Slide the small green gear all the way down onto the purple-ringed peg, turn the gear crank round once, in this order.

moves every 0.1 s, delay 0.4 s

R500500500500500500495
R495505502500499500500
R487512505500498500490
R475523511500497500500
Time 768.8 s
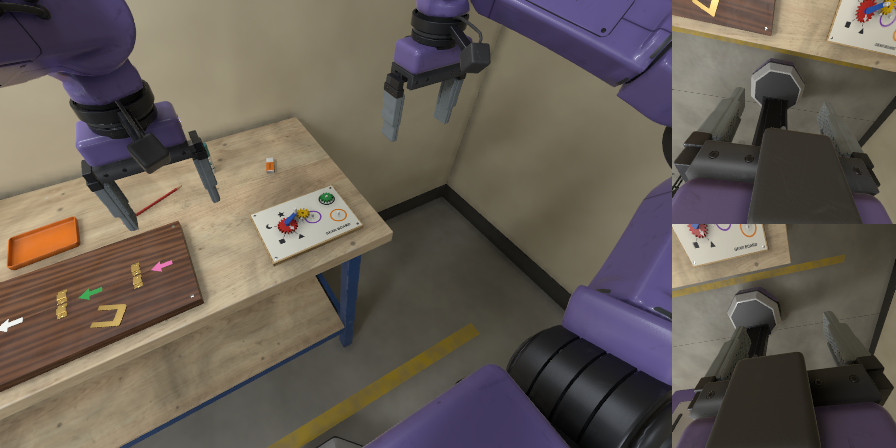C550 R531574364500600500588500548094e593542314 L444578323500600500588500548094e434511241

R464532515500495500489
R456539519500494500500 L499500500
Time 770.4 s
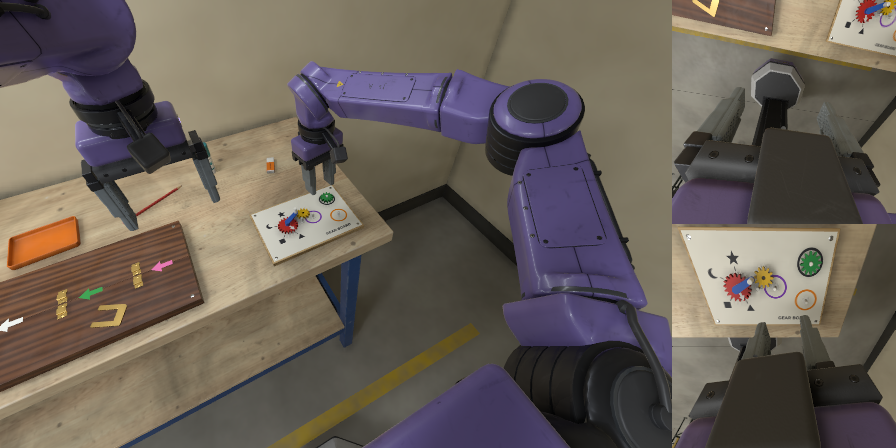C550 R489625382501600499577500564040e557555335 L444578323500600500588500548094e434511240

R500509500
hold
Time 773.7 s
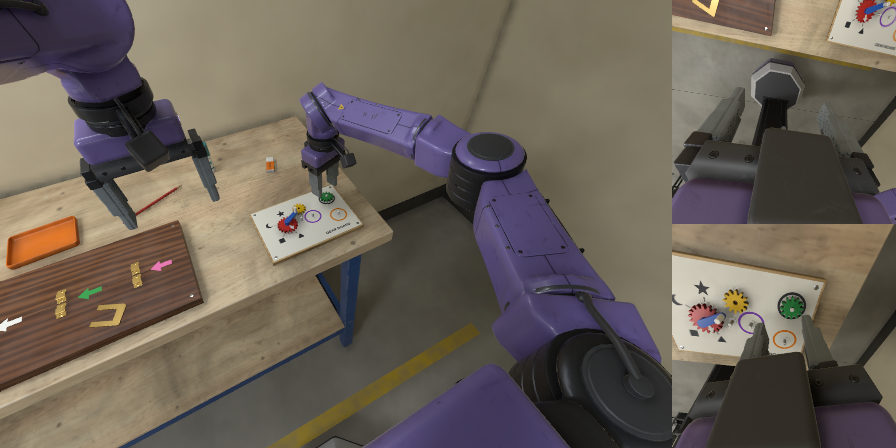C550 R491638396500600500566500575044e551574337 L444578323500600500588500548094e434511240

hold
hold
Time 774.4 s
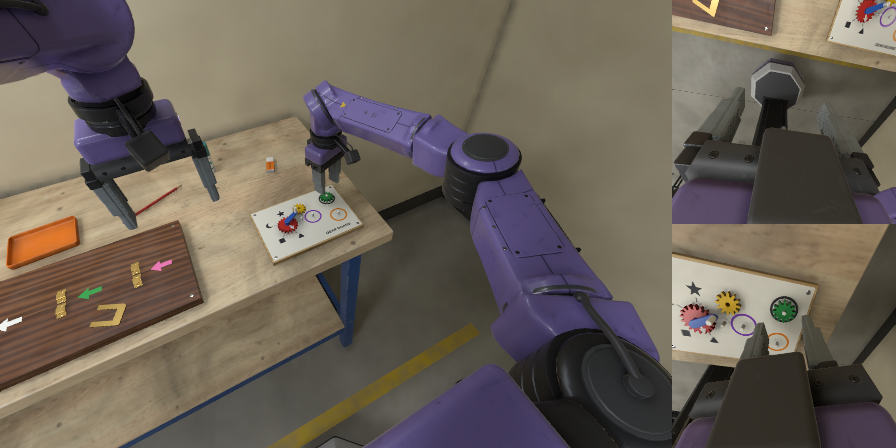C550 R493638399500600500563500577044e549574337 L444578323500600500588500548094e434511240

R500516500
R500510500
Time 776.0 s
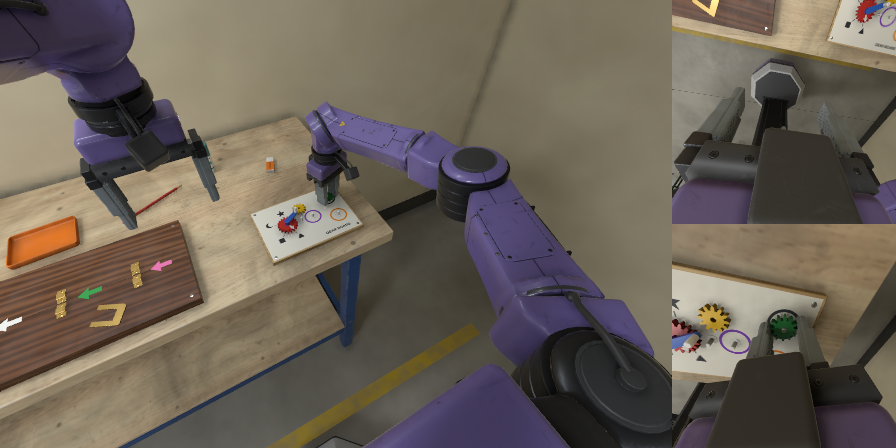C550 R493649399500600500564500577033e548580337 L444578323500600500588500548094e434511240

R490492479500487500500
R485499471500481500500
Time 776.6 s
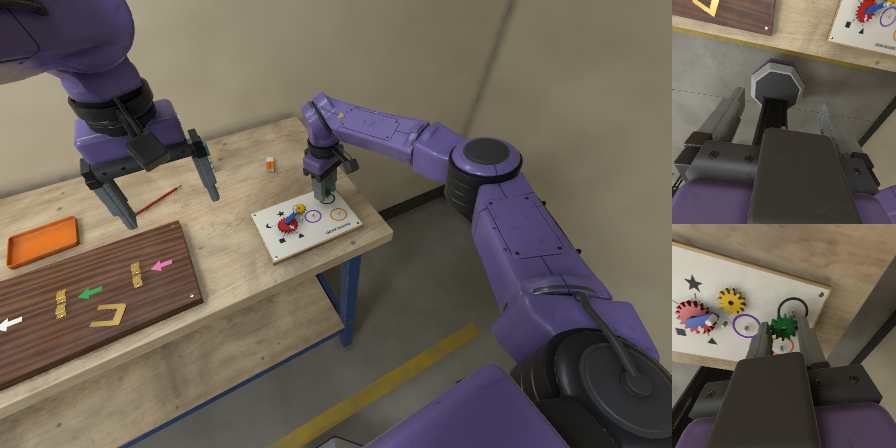C550 R491642395500600500556500583034e550576337 L444578323500600500588500548094e434511240

R495507489499493500500
R498507496
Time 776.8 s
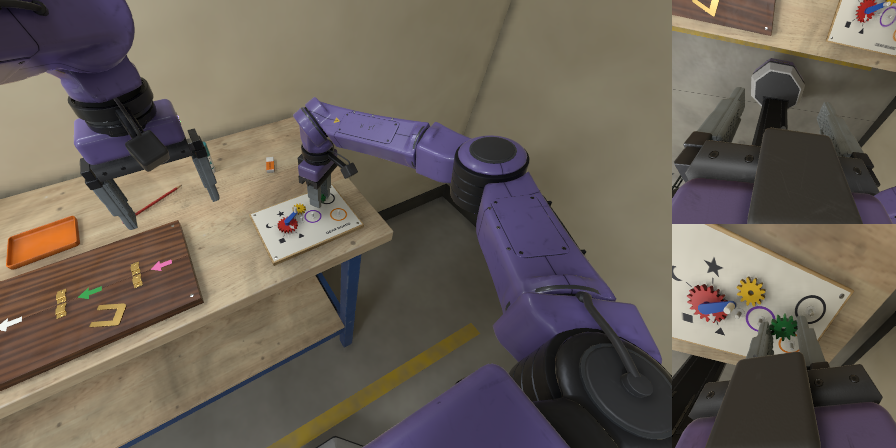C550 R488643390500600501545500589033e552575337 L444578323500600500588500548094e434511240

R499506499500499500500
hold
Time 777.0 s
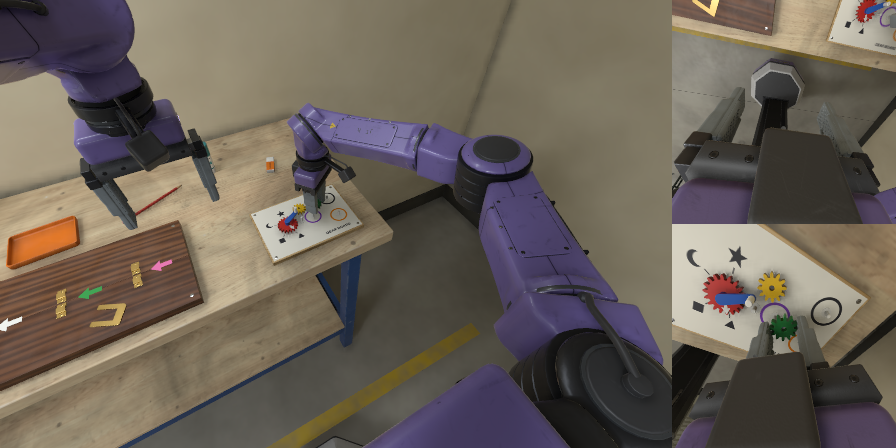C550 R485643385500600501536499593033e553575337 L444578323500600500588500548094e434511241

hold
hold
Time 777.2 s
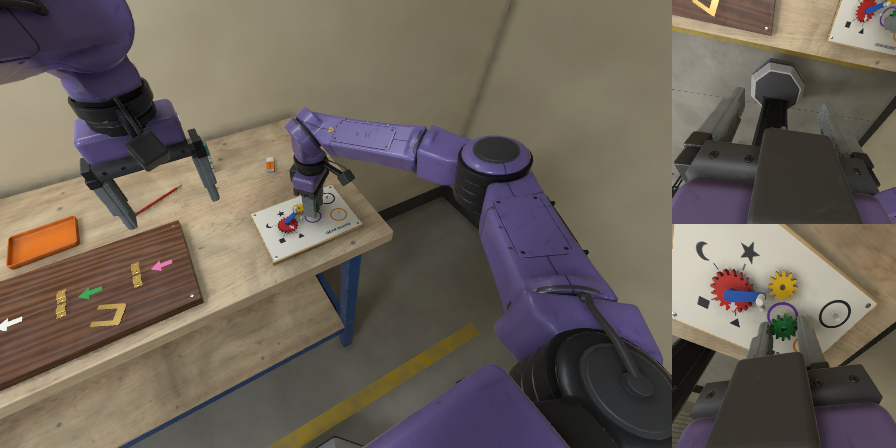C550 R485644384500600500533500595033e553575337 L444578323500600500588500548094e434511241

R500501499
R500502499
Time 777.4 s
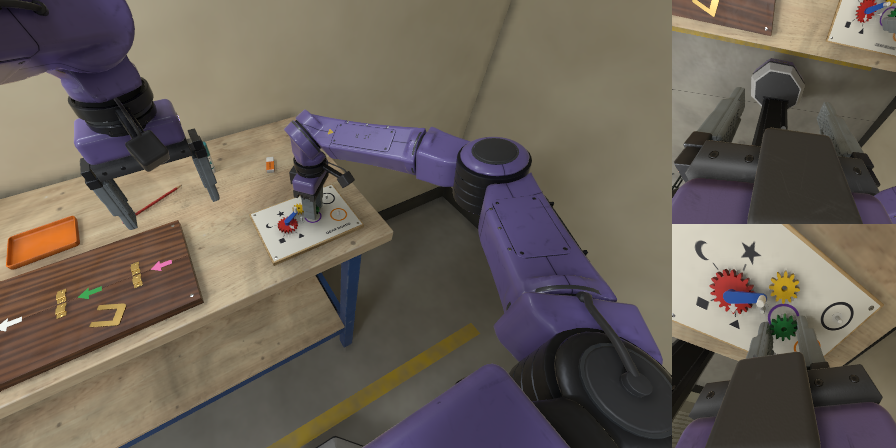C550 R485645383500600500532500595033e553576337 L444578323500600500588500548094e434511240

R500504499
R500505500
R500506500
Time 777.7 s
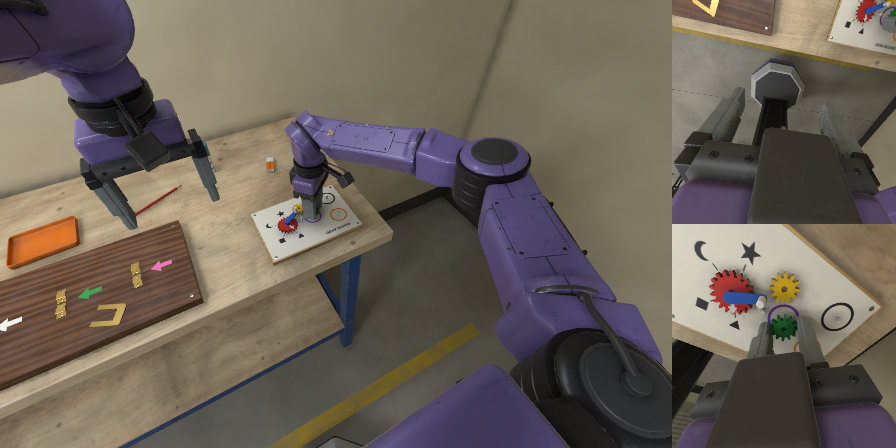C550 R485645384500600500532500595033e553576337 L444578323500600500588500548094e434511240

R500507500
R500508499
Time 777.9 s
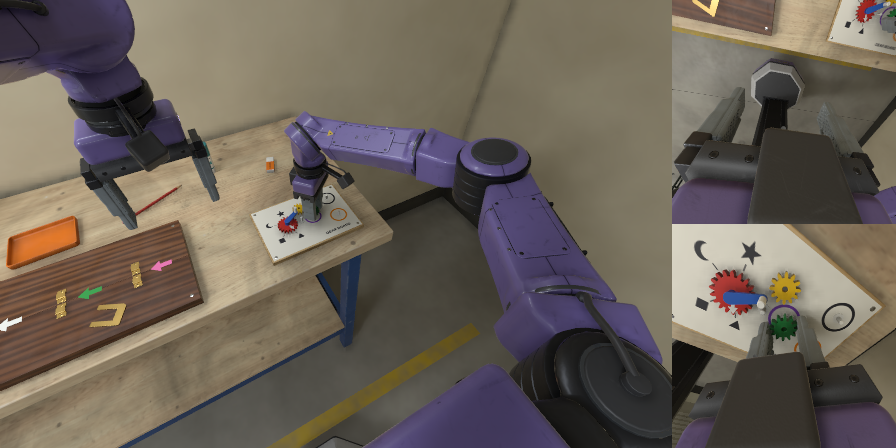C550 R484646383500600500532500595033e553576337 L444578323500600500588500548094e434511240

R500508500
hold
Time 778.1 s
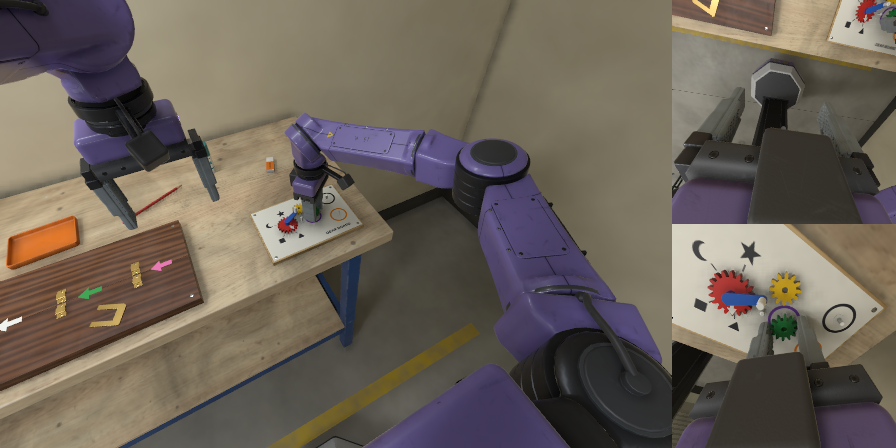C550 R485647383500600500532500595033e553576337 L444578323500600500588500548094e434511240

hold
hold
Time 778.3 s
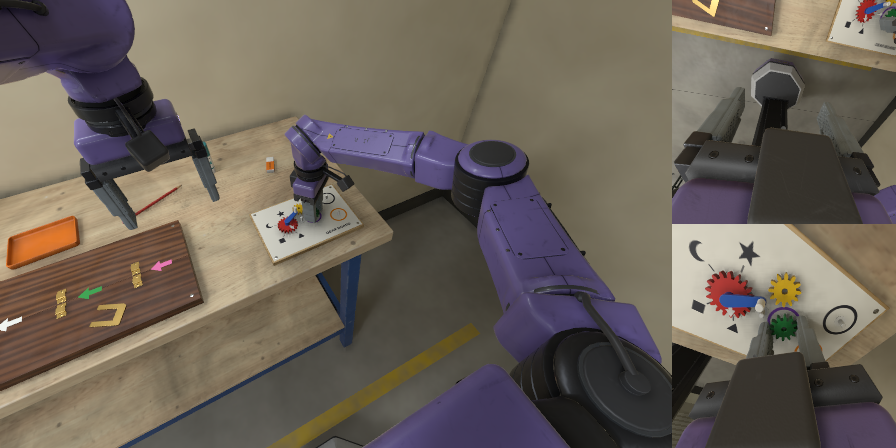C550 R485648383500600500532500595033e553577337 L444578323500600500588500548094e434511240

R500501499500500500510
R500501499500500500507
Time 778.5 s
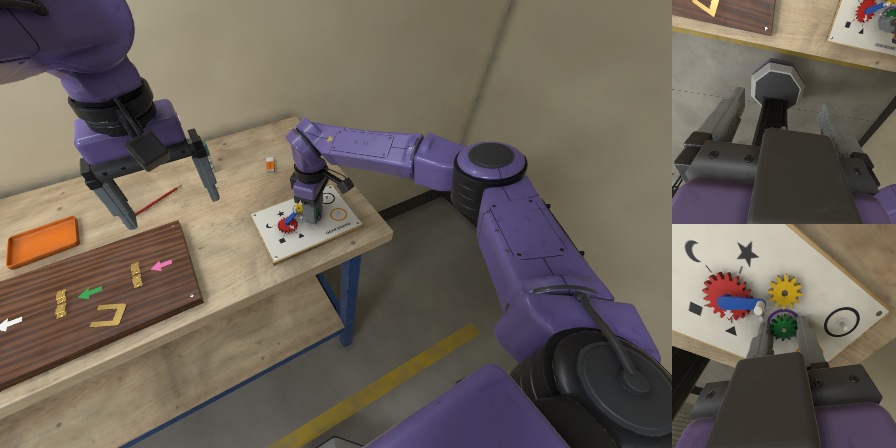C550 R485649383500600500532500595033e553578337 L444578323500600500588500548094e434511240

hold
hold
hold
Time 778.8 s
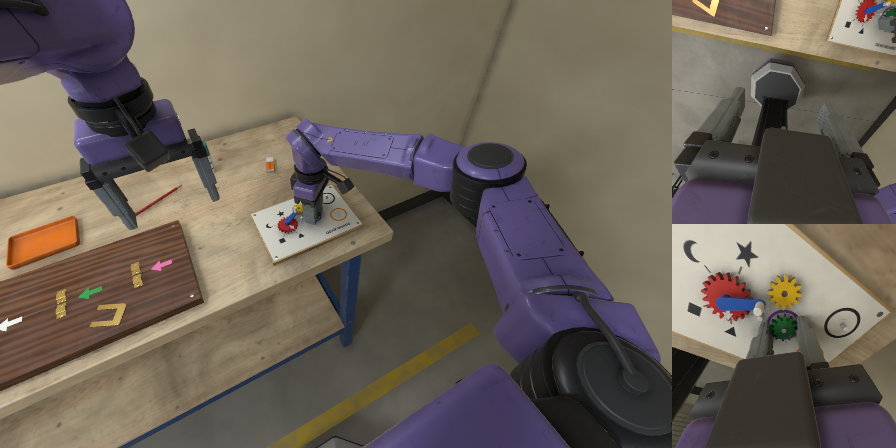C550 R485649384500600500532500595033e553578337 L444578323500600500588500548094e434511241

hold
R500491500
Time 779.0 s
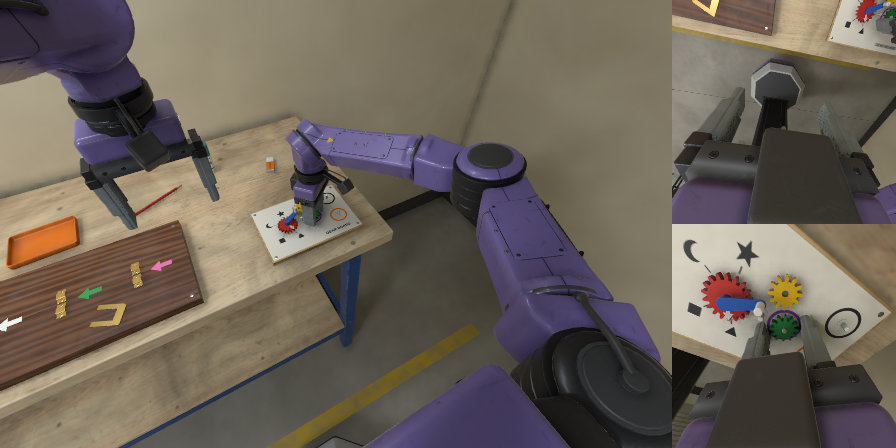C550 R485650383500600500532500595041e553578337 L444578323500600500588500548094e434511240

R500481500
R500469500
R498465500500500500492
R488472499
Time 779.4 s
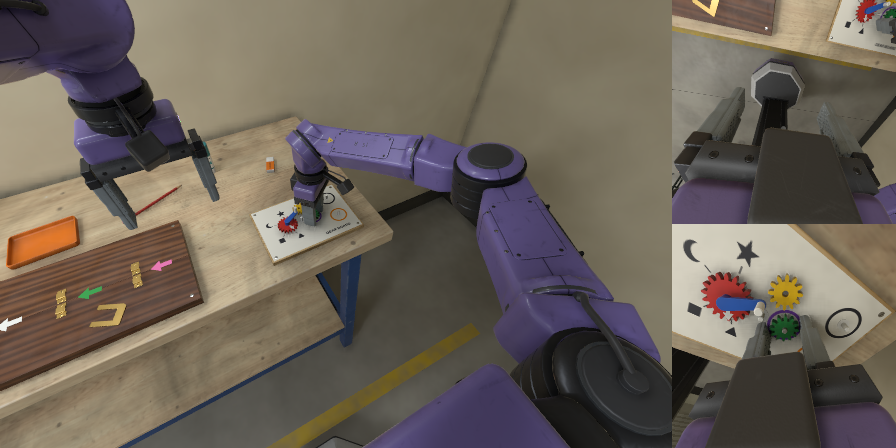C550 R485650383500600500532500595040e553578337 L444578323500600500588500548094e434511240

R478484498500500500494
R473495498
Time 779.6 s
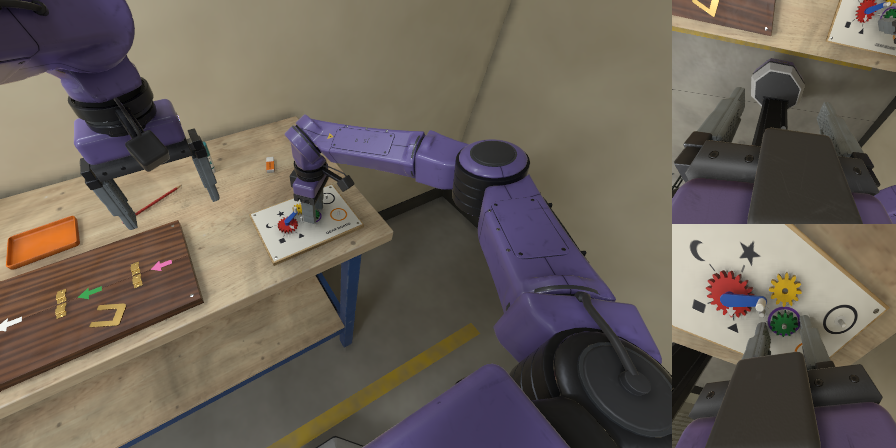C550 R485646383500600500532500595040e553577337 L444578323500600500588500548094e434511240

R474499499
R482502499
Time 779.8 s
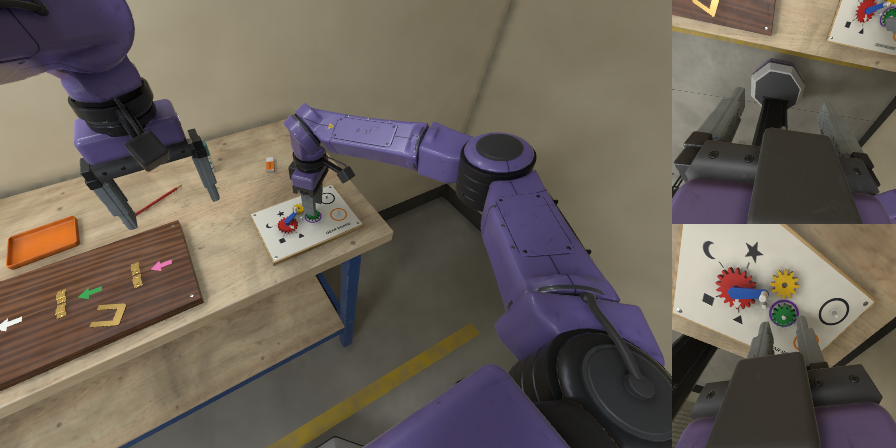C550 R484640383500600500532500595032e554574337 L444578323500600500588500548094e434511240

R489504499
R496505499500500500500
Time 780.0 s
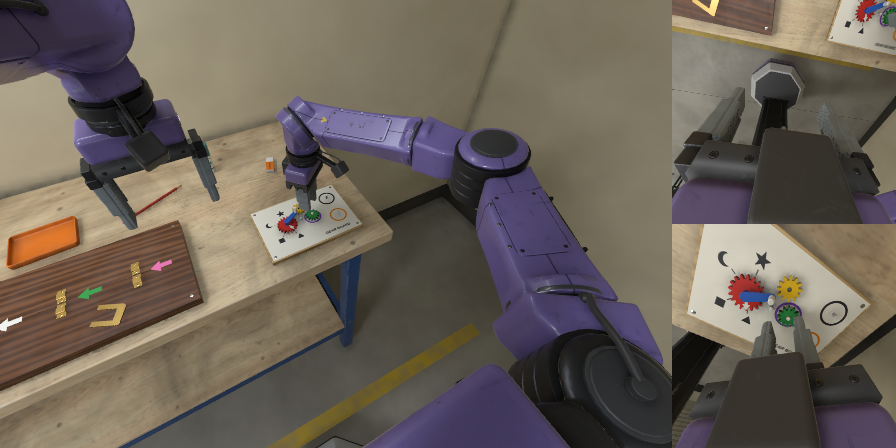C550 R480637383499600500532500595026e551572338 L444577323500600500588500548094e434511241

R499505500
hold
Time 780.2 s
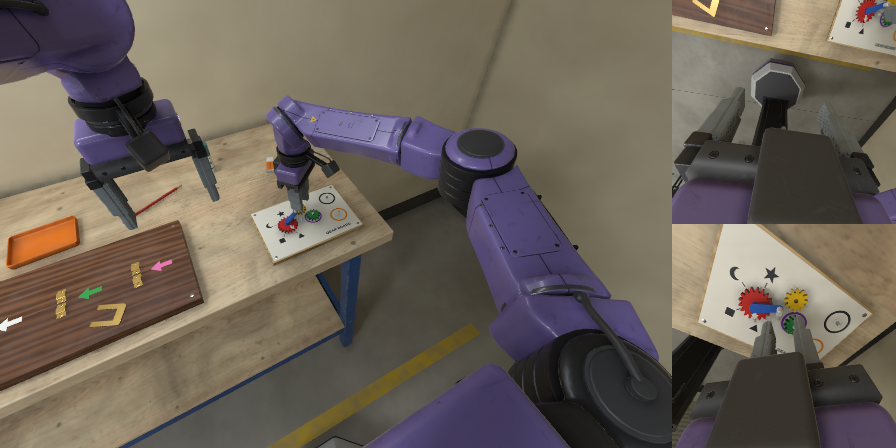C550 R477637383500600500532500595026e547572337 L444578323500600500588500548094e434511240

hold
hold
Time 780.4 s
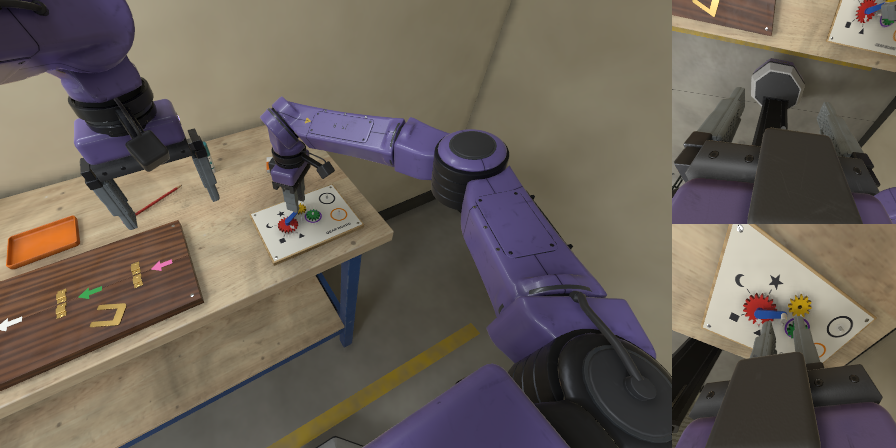C550 R475638383500600500532500595026e545573337 L444578323500600500588500548094e434511240

hold
R500505500
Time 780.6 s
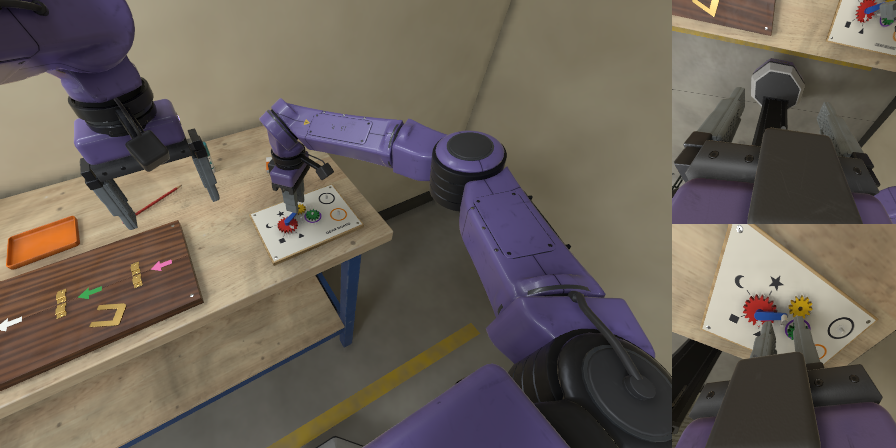C550 R474639383500600500532500595026e544573337 L444578323500600500588500548094e434511240

R500510500
R500514500
R500512500
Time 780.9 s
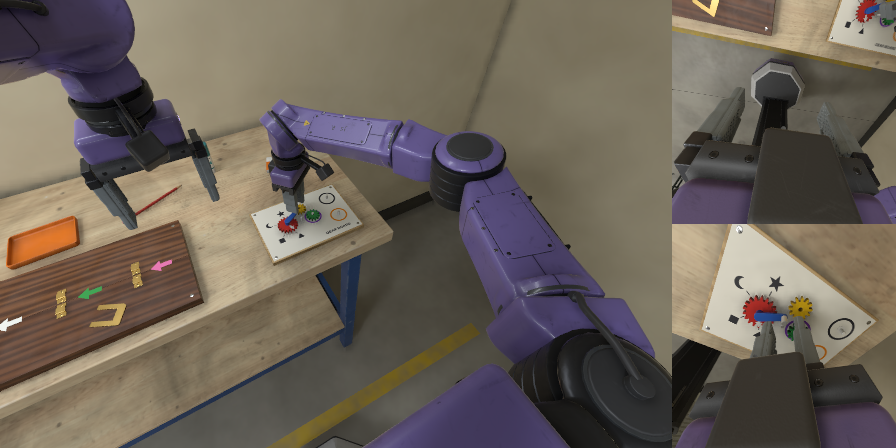C550 R474639383500600500532500595026e544574337 L444578323500600500588500548094e434511240

R500508500
R500504499
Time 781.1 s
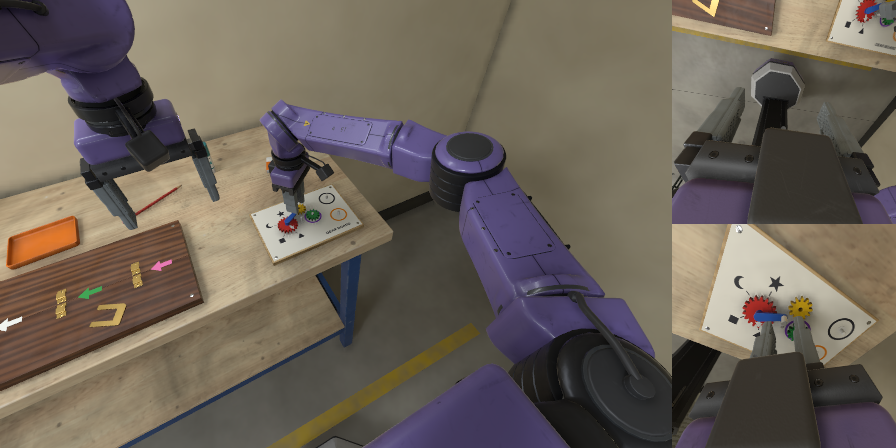C550 R474640383500600500532500595026e544574337 L444578323500600500588500548094e434511241

hold
R500500499500500500482
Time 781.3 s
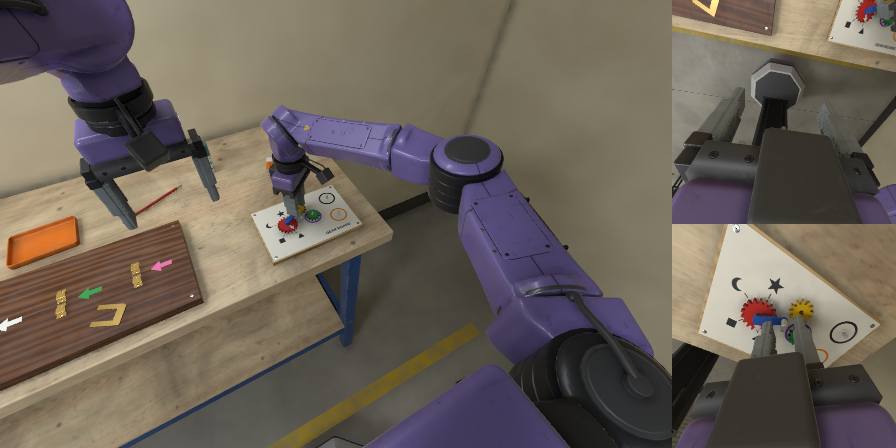C550 R474642383500600500532500595026e543575337 L444578323500600500588500548094e434511240

hold
hold
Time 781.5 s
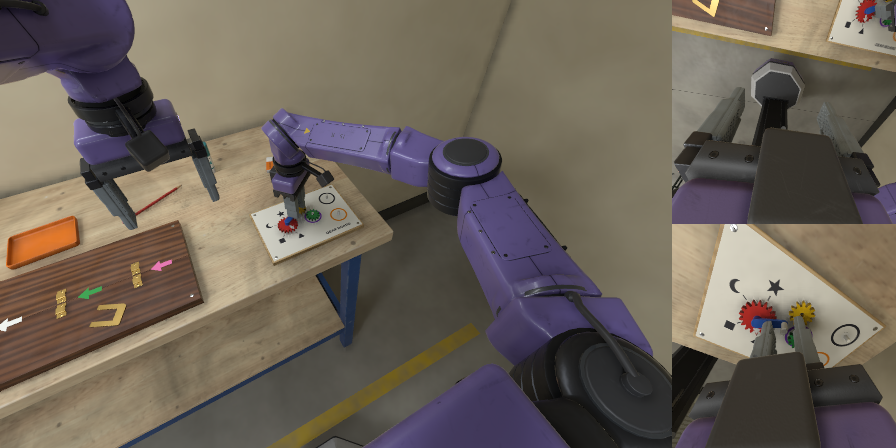C550 R474644383500600500532500595026e543576337 L444578323500600500588500548094e434511240

R499500499500500500497
hold
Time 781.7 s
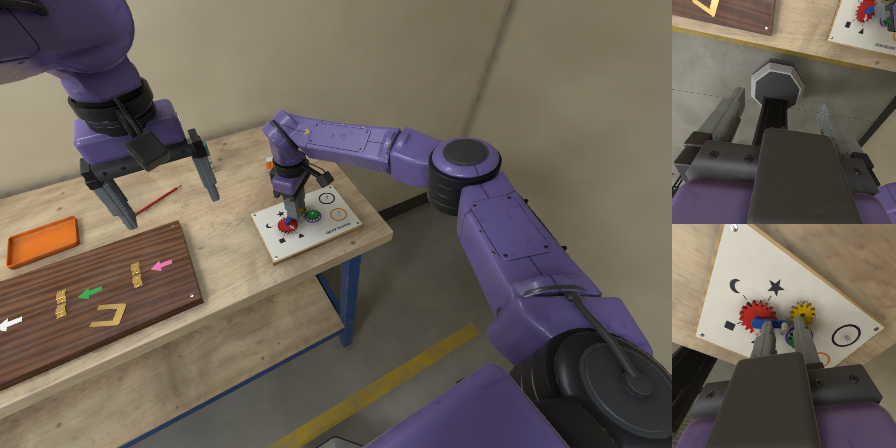C550 R474644383500600500532500595025e543576337 L444578323500600500588500548094e434511240

hold
hold
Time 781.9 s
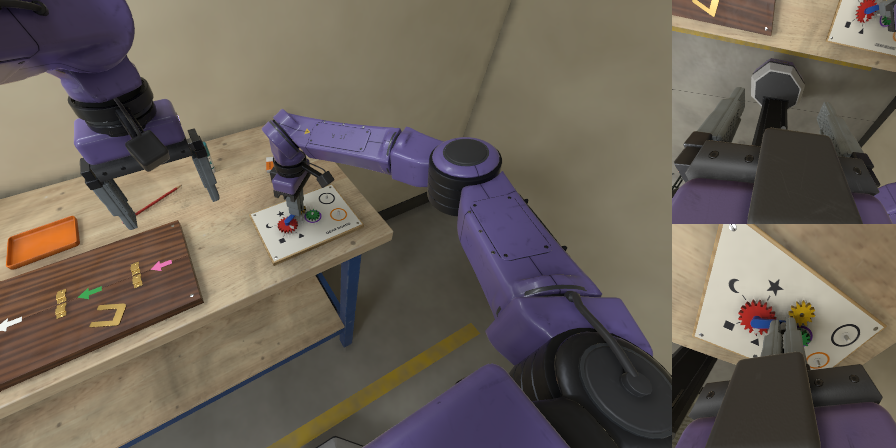C550 R474644383500600500532500595007e543576337 L444578323500600500588500548094e434511240

hold
R502500497
R506500494
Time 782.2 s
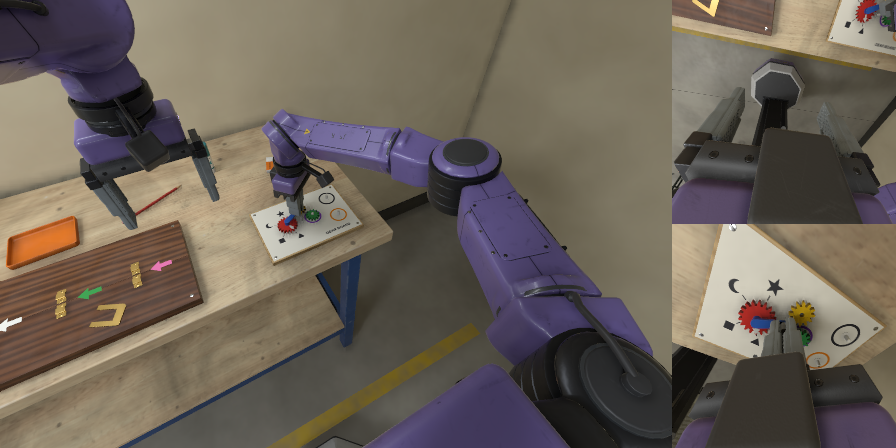C550 R474644383500600500532500595006e543576337 L444578323500600500588500548094e434511240

R510500489
R512500483
R510500479
R506500477
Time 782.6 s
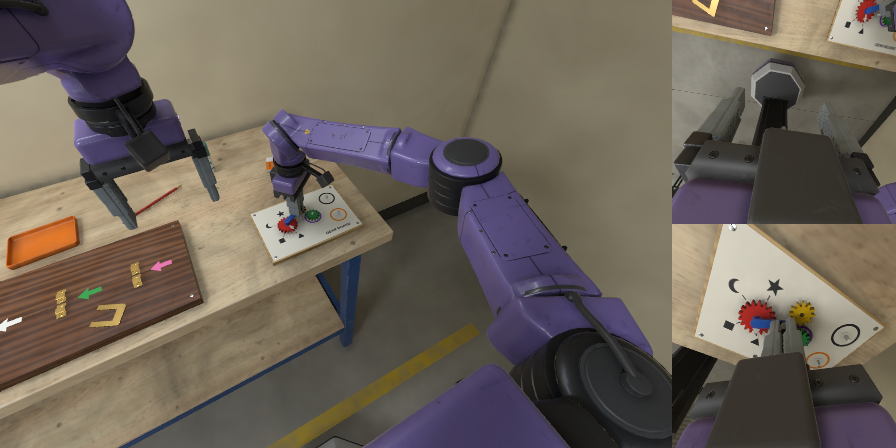C550 R474644382500600500532500595007e544576337 L444578323500600500588500548094e434511240

R500500476
R495500476
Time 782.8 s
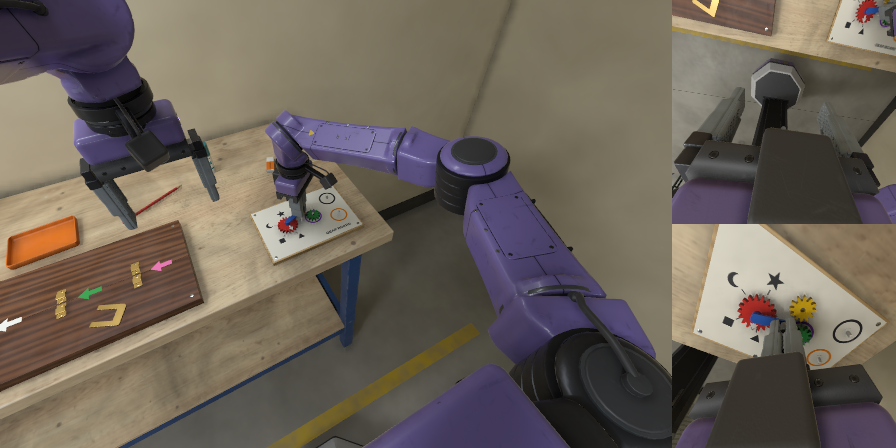C550 R476644381500600500533500595007e546576337 L444578323500600500588500548094e434511240

R489500478
R485500481
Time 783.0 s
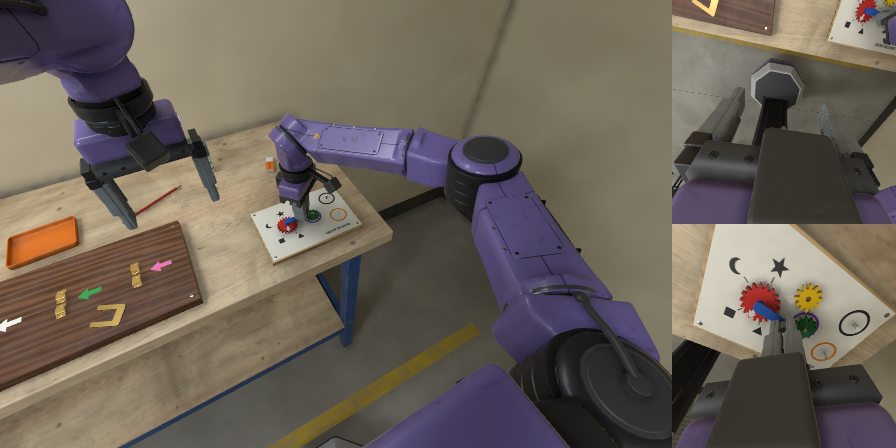C550 R478644378500600501533500594007e550575337 L444578323500600500588500548094e434511240

R481500485
R478500488
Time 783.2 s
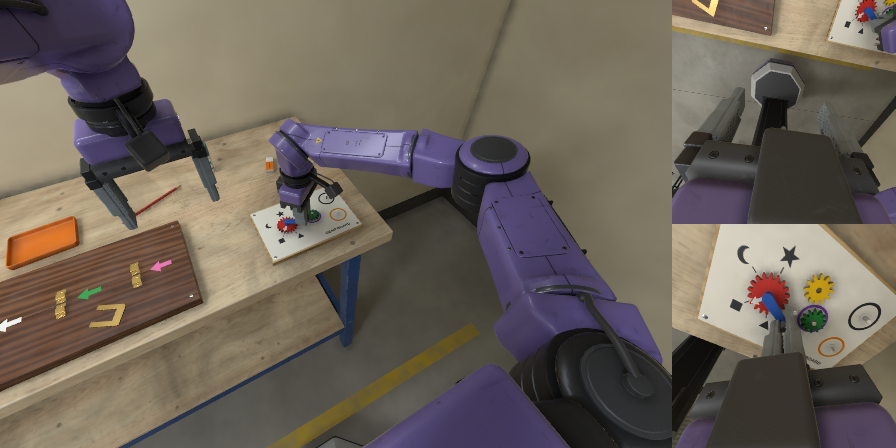C550 R478644374500600501533500594007e552575337 L444578323500600500588500548094e434511240

R476500493
R475500497500499500500
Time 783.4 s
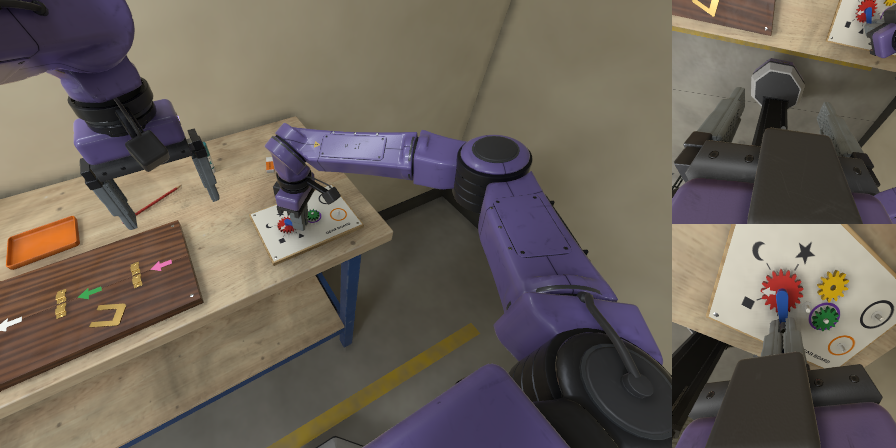C550 R477644371500600500533500594007e553575337 L444578323500600500588500548094e434511240

R475500502
R476500507
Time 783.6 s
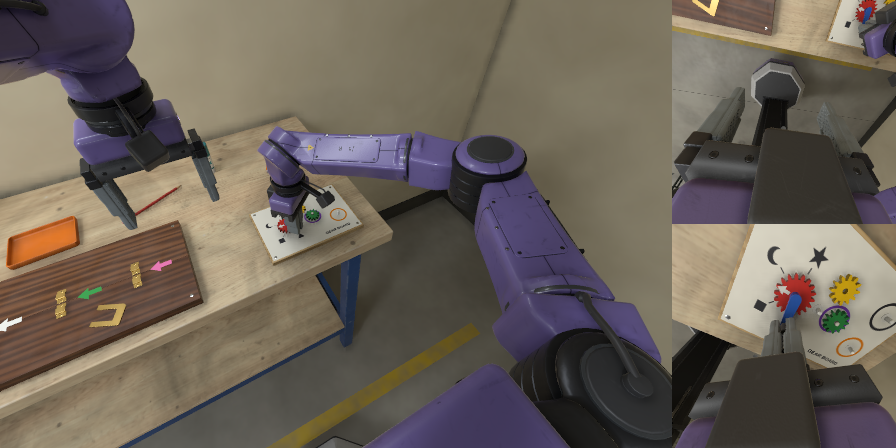C550 R474644368500600500533500594007e551575337 L444577323500600500588500548094e434511240

R478500511
R481500514
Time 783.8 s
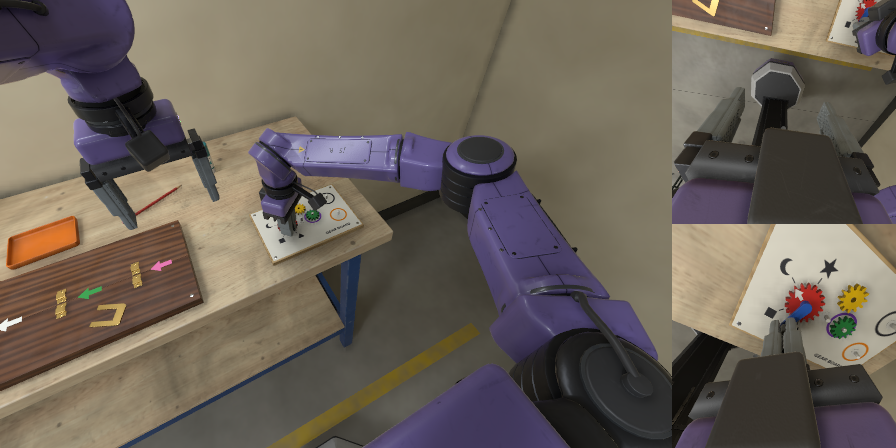C550 R470644367500600500533500595007e548575337 L444577323500600500588500548094e434511240

R485500517
R489500520
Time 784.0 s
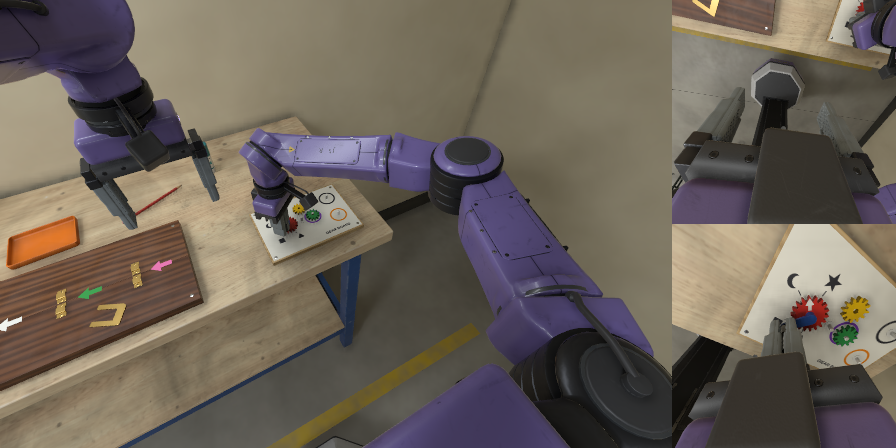C550 R466644367500600500532500595007e544575337 L444577323500600500588500548094e434511240

R493500522
R499500523
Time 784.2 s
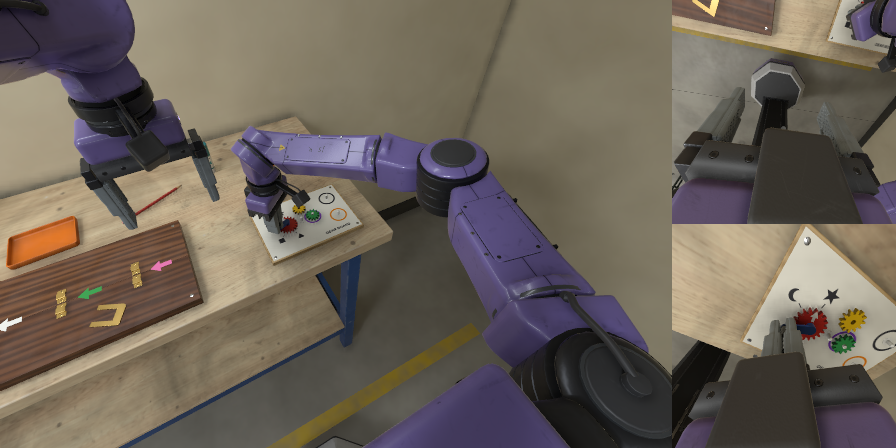C550 R462644369500600500532500595007e539576337 L444577323500600500588500548094e434511240

R505500522
R510500521
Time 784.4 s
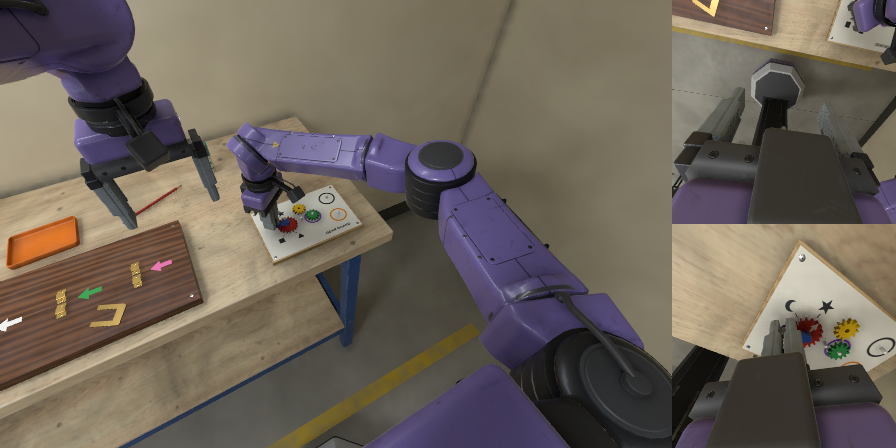C550 R460644372501600500532500595007e535576336 L444577323500600500588500548094e434511240

R516500518
R520500515
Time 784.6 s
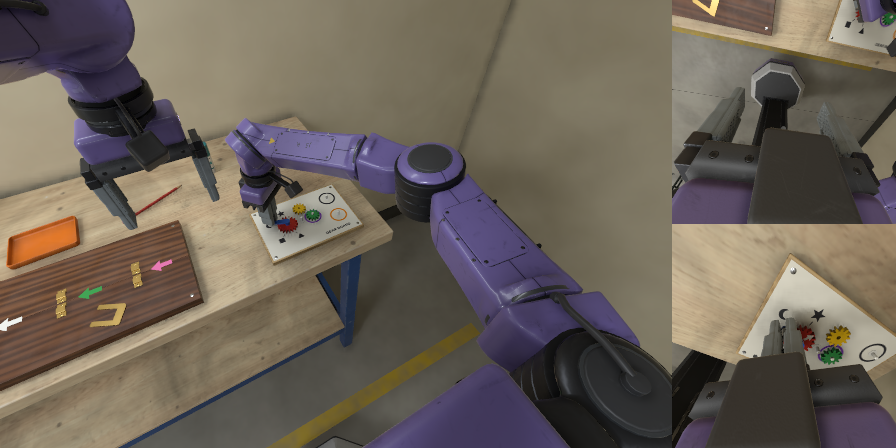C550 R459644376500600499532500595007e531577335 L444577323500600500588500548094e434511241

R524500510 L501500500
R525500505
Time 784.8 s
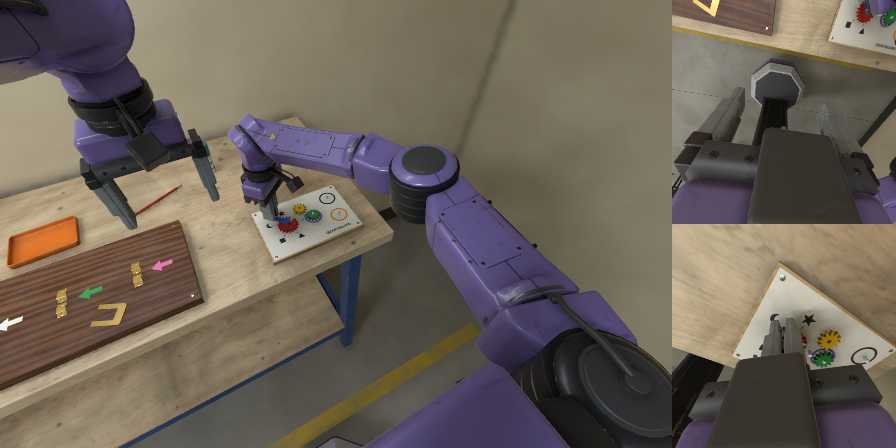C550 R460644379500600499532501595007e529577334 L444578323500600500588500548094e434511241

R526500500
R525500495
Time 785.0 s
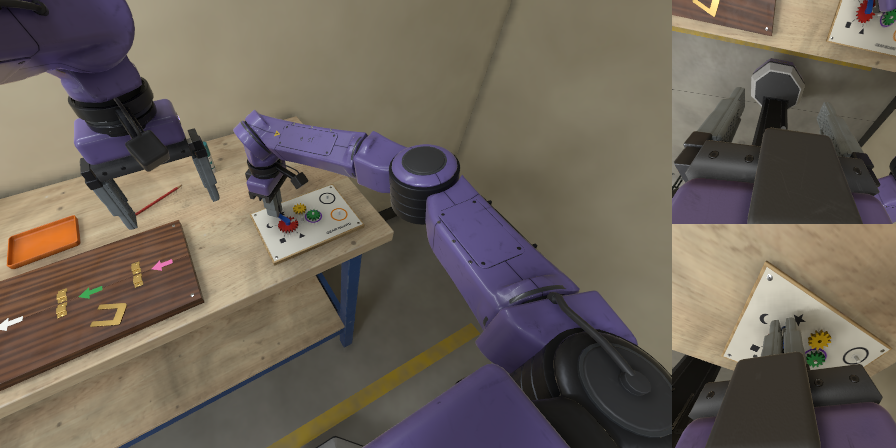C550 R462644382500600500532500595007e530577334 L444578323500600500588500548094e434511240

R521500493
R516500492
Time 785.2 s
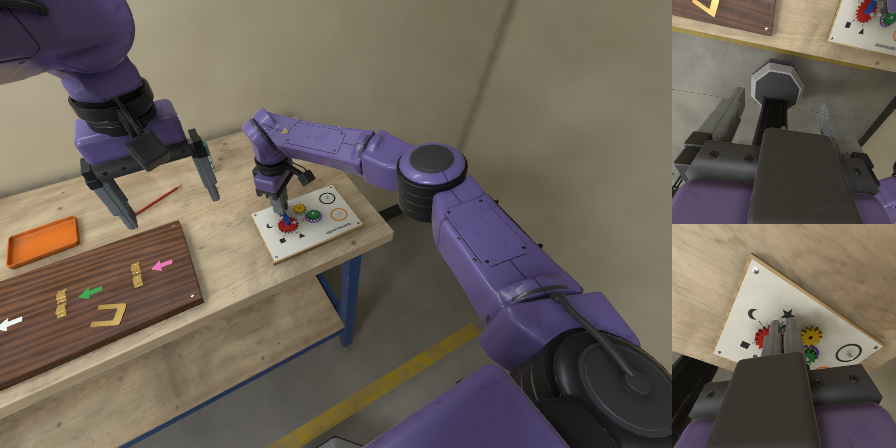C550 R466644384500600500532500595007e532577335 L444578323500600500588500548094e434511240

R509500494
hold
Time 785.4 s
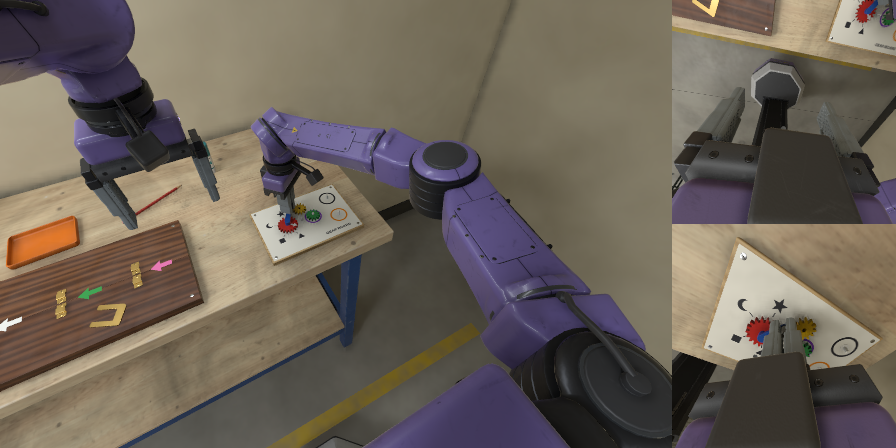C550 R470644384500600500532500595007e537576336 L444578323500600500588500548094e434511240

hold
hold
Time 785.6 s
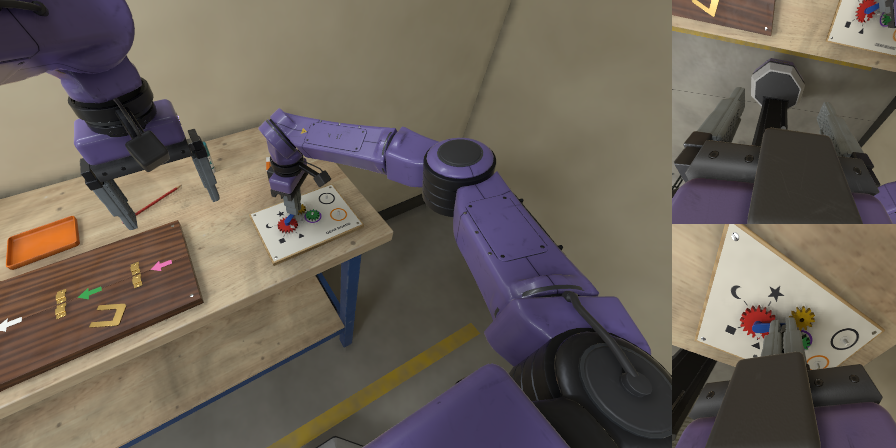C550 R473644383500600500532500595007e541576337 L444578323500600500588500548094e434511240

R501500499500500500515
hold
